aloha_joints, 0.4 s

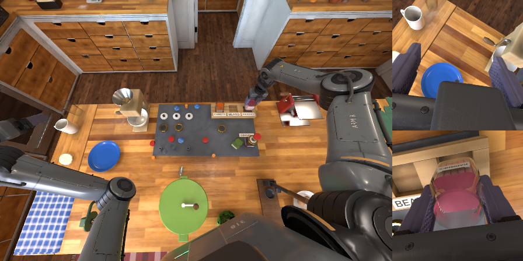R joints 84 53 -123 58 -55 16 -56, 510 -548 1033, 0 0 -100, -39 -92 0, 58. L joints 40 -3 32 107 1 -102 -33, 612 440 1362, 71 0 -70, 0 -100 0, 94. Torso joints 662. Base. Head -23 69. Camera 211 -22 1769, 33 -14 -93, -40 -92 0
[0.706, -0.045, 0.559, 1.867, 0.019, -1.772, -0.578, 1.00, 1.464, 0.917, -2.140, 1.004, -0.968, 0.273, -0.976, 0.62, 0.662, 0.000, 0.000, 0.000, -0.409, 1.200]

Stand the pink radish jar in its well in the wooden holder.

[0.706, -0.046, 0.559, 1.867, 0.020, -1.771, -0.578, 1.00, 1.399, 0.878, -2.137, 0.938, -0.922, 0.293, -0.976, 0.53, 0.662, 0.000, 0.000, 0.000, -0.408, 1.200]
